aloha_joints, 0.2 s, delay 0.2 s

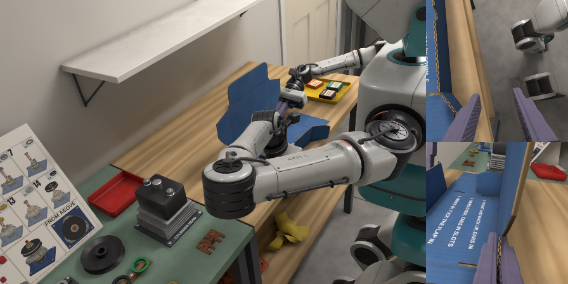R joints 59 52 -75 81 -37 54 -89, 516 -115 35, 9 91 -40, 100 -9 1, 3. L joints 105 59 -111 135 -83 60 -23, 309 131 49, -3 -34 -94, -100 9 0, 49. Torso joints 289. Base. Camera -83 848 761, 56 -61 -56, -79 -59 -15
[1.831, 1.026, -1.945, 2.360, -1.447, 1.050, -0.401, 0.39, 1.027, 0.905, -1.312, 1.414, -0.649, 0.941, -1.561, 0.02, 0.289, 0.000, 0.000, 0.000]

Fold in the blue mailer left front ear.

[1.750, 1.028, -1.958, 2.161, -1.414, 1.039, -0.624, 0.39, 1.034, 0.905, -1.336, 1.407, -0.636, 0.933, -1.581, 0.00, 0.290, 0.000, 0.000, 0.000]
